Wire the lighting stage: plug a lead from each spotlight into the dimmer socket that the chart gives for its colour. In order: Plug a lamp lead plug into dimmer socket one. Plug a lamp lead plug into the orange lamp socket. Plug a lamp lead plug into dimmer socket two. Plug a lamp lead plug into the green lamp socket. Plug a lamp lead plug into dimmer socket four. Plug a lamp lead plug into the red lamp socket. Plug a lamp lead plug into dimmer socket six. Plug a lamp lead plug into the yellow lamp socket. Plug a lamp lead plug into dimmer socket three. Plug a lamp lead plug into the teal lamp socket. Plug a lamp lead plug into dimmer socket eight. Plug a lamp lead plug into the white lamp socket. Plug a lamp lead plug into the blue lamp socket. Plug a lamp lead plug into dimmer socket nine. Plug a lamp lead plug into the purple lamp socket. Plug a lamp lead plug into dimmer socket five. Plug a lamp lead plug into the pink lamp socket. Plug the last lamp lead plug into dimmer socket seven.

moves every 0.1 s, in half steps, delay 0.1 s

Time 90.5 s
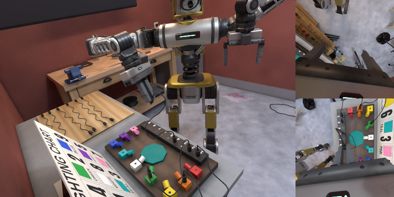C527 R496575383537589473434504425010e437536457 L588568428500600500597500476110e653495451

R576526420470498470500
R566538428472500474500
R555552441478500480500
R544560452485500487500
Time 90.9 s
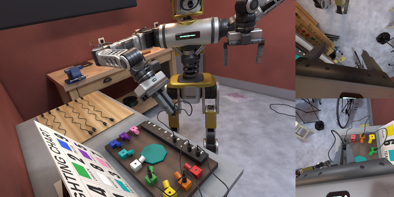C527 R512581366554572456436501423010e444547450 L588568428500600500597500476110e653495451

R535560463491500493500
R528554472
R518540480
R511524487
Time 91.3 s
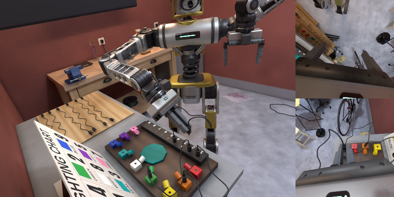C527 R518591359557567453436500423010e449553447 L588568428500600500597500476110e653495451

R505512494
hold
hold
hold
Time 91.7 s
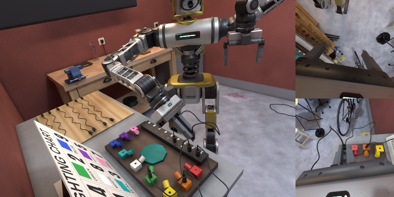C527 R520594357557567452436500423010e452555445 L588568428500600500597500476110e653495451

hold
hold
hold
R499504484
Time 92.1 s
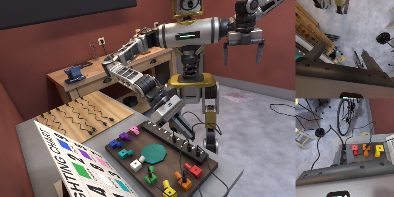C527 R520594357557567453436500423010e452555445 L588568428500600500597500476110e653495451

R497512468500500502500
R499520458
R496528456502500502500
R497540468
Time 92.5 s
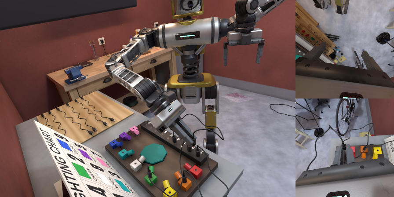C527 R519597350557568453436500423010e460557441 L588568428500600500597500476110e653495451

R499550482
R499554492
R500550494
R500538496
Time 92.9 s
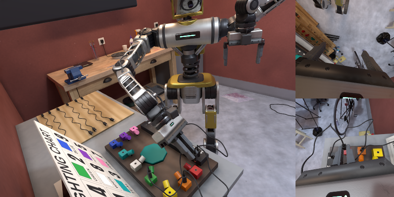C527 R519608347557568454436500423010e466563440 L588568428500600500597500476110e653495451

R500526498
R498520500
R498520500
R500520500
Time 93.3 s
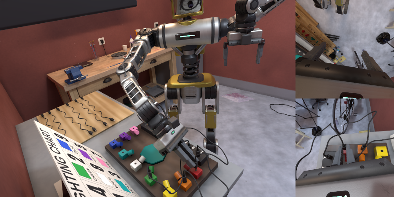C527 R519614346556568454436500423010e467565440 L588568428500600500597500476110e653495451

R498524500
R498528500
R498528500
R498528500
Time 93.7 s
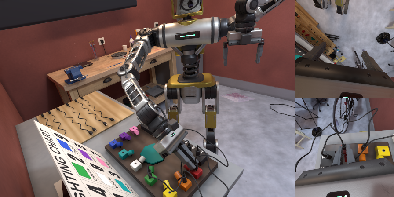C527 R519615346557567453436500423010e469566440 L588568428500600500597500476110e653495451

hold
hold
hold
R498508500
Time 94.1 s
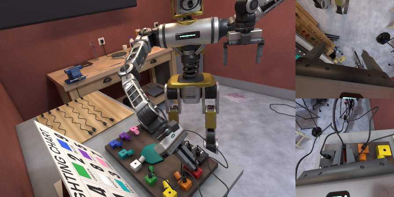C527 R519616346557567453436500423010e469567440 L588568428500600500597500476110e653495451

R498498500
hold
R498496500
hold
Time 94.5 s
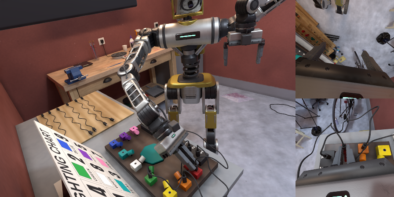C527 R519616346557568454436500423010e468566440 L588568427500600500597500476110e653495451

hold
hold
R498496502500500500511
hold
hold
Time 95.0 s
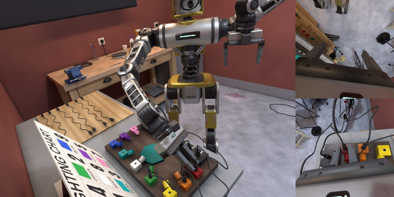C527 R519616346556568453436500423021e468566440 L588568427500600500597500476110e653495451

R500500500
R498498500
R496490504
R489476509
R479456516
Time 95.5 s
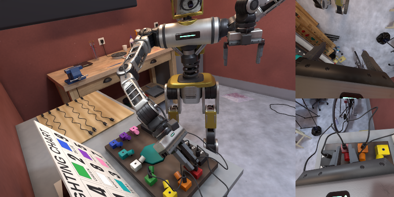C527 R519615347557568454436500423021e467565440 L588568428500600500597500476110e653495451

R474434522504506498500
R468416531511512493500
R461414541523524486500e432444528
R452426552534538477500
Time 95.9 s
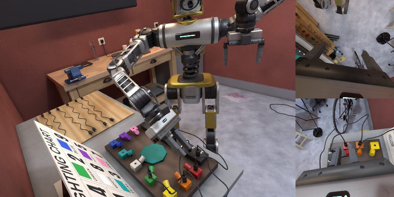C527 R513601352556569453433505426021e455558444 L588568428500600500597500476110e653495451

R441450565544548472500
R432476578548552470500
R427496584550554470506
R425506586550556470500
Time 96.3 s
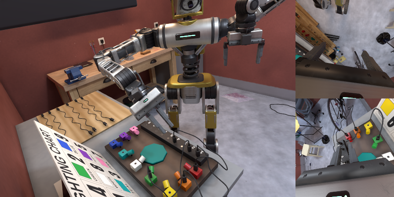C527 R501590365554572455417536458021e439549455 L588568428500600500597500476110e654495451

R423510587550558470500
R423510589550558470500
R423510589548558472500
R423510589548558472500
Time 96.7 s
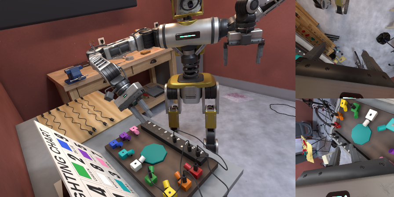C527 R482591387552575459424562519027e424546478 L588568428500600500597500476110e654495451

R421512589548558474500
R421512589546560474500
R423514587546562476500
R425522586546562476500
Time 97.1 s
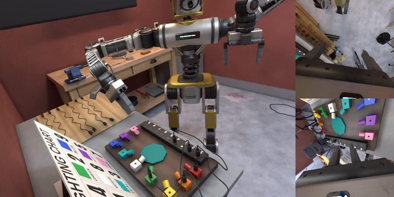C527 R467593404550578462452561563027e420545494 L588568428500600500597500476110e654495451

R427532584546562476500
R428542580544562476500
R428550578542562479500
R428552578543562481500
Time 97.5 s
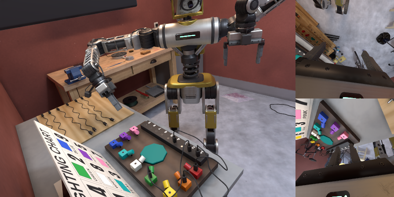C527 R452599422547581467499538592027e419543512 L588568428500600500597500476110e654495451

R432550578541558483500
R436546573535552485500
R447540560525540488500
R461528543515524493500e504500524
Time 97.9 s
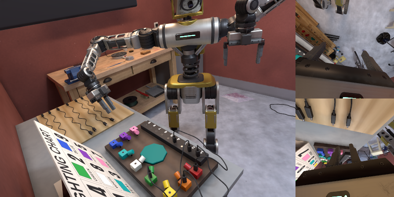C527 R435611441545584471548505588027e421540525 L588568428500600500597500476110e653495451

R478516524508510497500
hold
hold
R500500500
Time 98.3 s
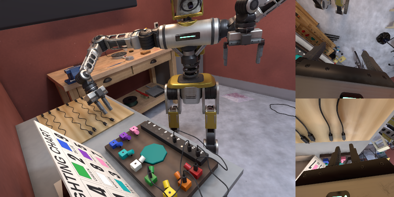C527 R431614445545585471554500584027e422541526 L588568428500600500597500476110e654496452

hold
R502506500496504496500
R506516498491508489500
R506526498484512481500
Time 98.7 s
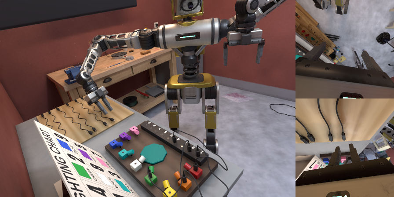C527 R432616445547582468557500583027e422540527 L588568428500600500597500476110e654496452

R508536497482516475500
R504540498484514479500
R500538498491508491500
R500528500
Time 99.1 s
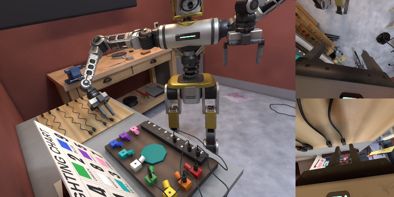C527 R433623445554571455564500577027e422541526 L588568428500600500597500476110e654496452

R502516500500500500500
R500506500
hold
hold
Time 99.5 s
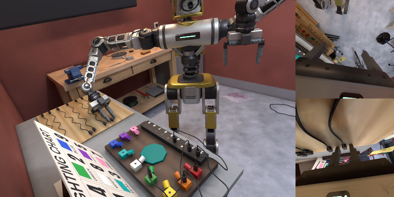C527 R433626445554571455564501577027e421542524 L588568428500600500597500476110e654496452

R500500500500500500472
hold
hold
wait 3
R502484500498498502500
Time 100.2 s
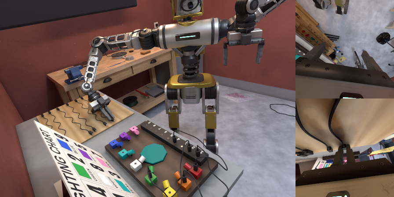C527 R433626445554571455564501577010e421542524 L588568428500600500597500476110e654496452

R504466498492492505500
R509446493481480516500
R517436487470468528500
R528432478461456539500e511494533 Le500500498
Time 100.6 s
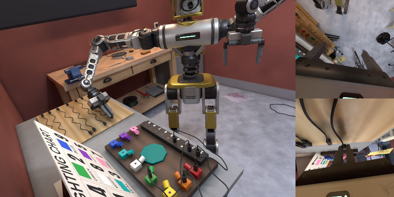C527 R434619444553571454558510581010e422541527 L588568428500600500597500476110e654496452

R538436471454448546500e508500527
R543442466452444550500e505500516
R547450464454444552500e502500504
R553466460454444554500
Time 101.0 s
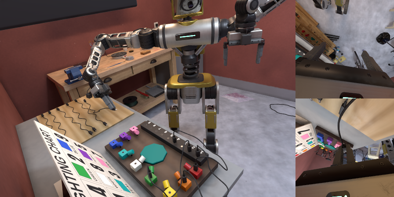C527 R441605438547572449515550585010e424540533 L588568428500600500597500476110e654495451

R559482457456444554500
R565492455458444554500
R566498452458444556500
R566498452460444557500
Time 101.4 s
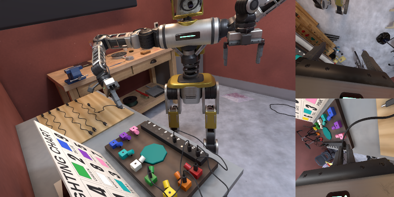C527 R454600429540573444457569559010e422540528 L588568428500600500597500476110e654495451

R567498454463444559500
R566500452463444559500
R566500452465444561500
R566500452467446561500e497514412
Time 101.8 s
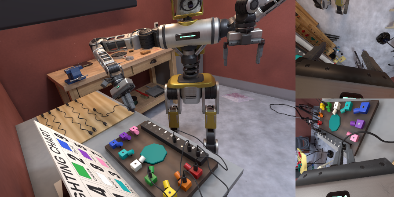C527 R470600417532572438410544505010e419544510 L588568428500600500597500476110e654495451

R564502451470450557500
R558506453478462546500
R549514458484476531500
R531516467491488515500
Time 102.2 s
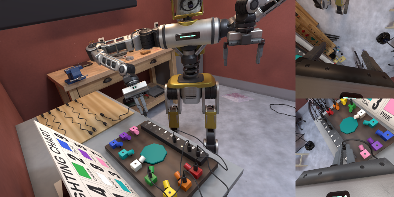C527 R483601408526571434405508471010e420547495 L588568428500600500597500476110e654495451

R516516479498496504500
hold
R500504498500500500500
hold
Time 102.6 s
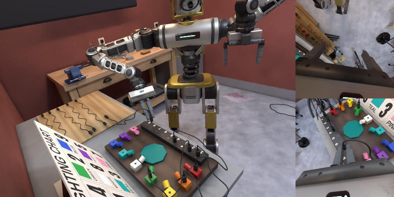C527 R487604402525570433406501465010e422549487 L588568428500600500597500476110e654495451

R500500500
hold
R502500500
R511502491
R520504480
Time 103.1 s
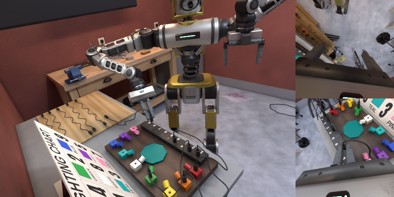C527 R488604402525570433406501465010e422550487 L588568428500600500597500476110e654495451

R528508470500500502500
R533512463e522510446
R530520470e520510454
R520528478
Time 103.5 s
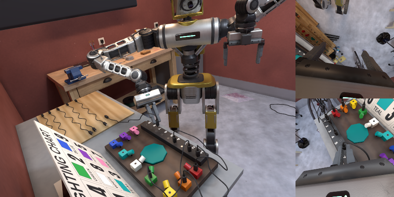C527 R495607395524570433406500465010e426552475 L588568427500600500597500476110e654495451

R511530489
R506524496
R500520500
R500520500
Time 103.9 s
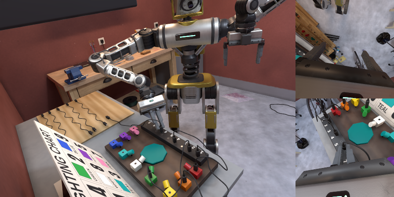C527 R496613393524570433406500465010e428556473 L588568428500600500597500476110e654495451

R500520500
R500524502
R500526502
R500526500
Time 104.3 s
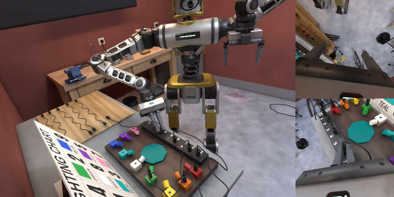C527 R496615393525569432406499465010e428558474 L588568428500600500597500476110e654495451

R500526500
hold
hold
R500508502
R500498502
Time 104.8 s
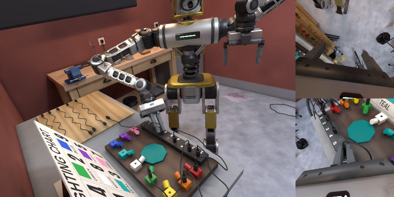C527 R496616393525569432406499465010e428558474 L588568428500600500597500476110e654495451

R500496502
hold
hold
hold
R500496502500500500511
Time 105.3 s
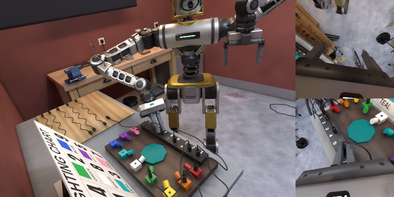C527 R496616393524570433406500465010e428558473 L588568427500600500597500476110e654495451

hold
hold
hold
hold
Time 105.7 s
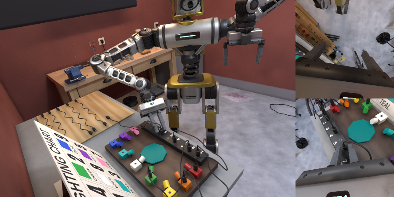C527 R496615393524570433406500465021e428558473 L588568428500600500597500476110e654495451

R498494504
R497486510
R491466519502500502500
R488446525504500504500e483460517
R482426528509498509500e483442515
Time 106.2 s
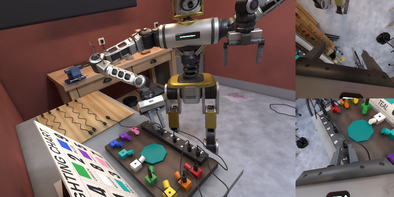C527 R495610396524571434406499465021e426553476 L588568428500600500597500476110e654495451

R475414532517494517500e489434511
R459424537526492526500e491432509
R443444543533488531500
R426474550537486533500
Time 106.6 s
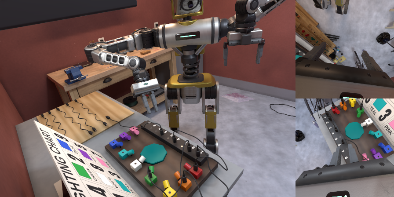C527 R489595403517581443408492462021e424542479 L588568428500600500597500476110e654495451

R412500557539486533506
R405518560539486533500
R403526560539486531500
R403532560540486529500
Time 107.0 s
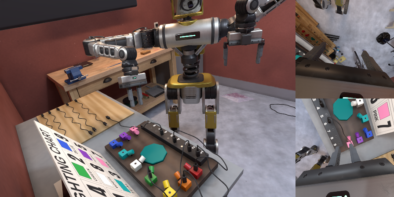C527 R469593416498596472417483447027e422537486 L588568428500600500597500476110e654495451

R405538562540486529500
R405544560542486529500e499500508
R407546560542486527500
R406544558542486525500
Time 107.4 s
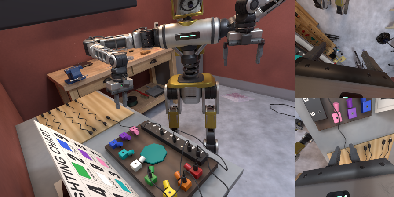C527 R451601428482598497425484435027e421537489 L588568428500600500597500476110e654495451

R407544560544486525500
R410540555540488521500
R420538551534490517500
R439528539523494512500
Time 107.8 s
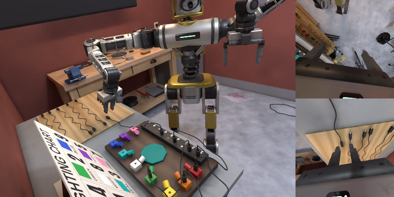C527 R431610441465591524434495425027e421540490 L588568428500600500597500476110e654496451

R462518525513496507500
R483508511506498504500
hold
R500500498
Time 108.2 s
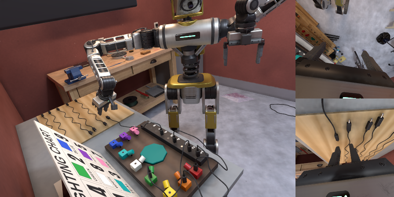C527 R422614447459585533437500422027e420541491 L588568428500600500597500476110e654496451

hold
R500502500500502502500
R505510508507506507500
R509520515513508515500
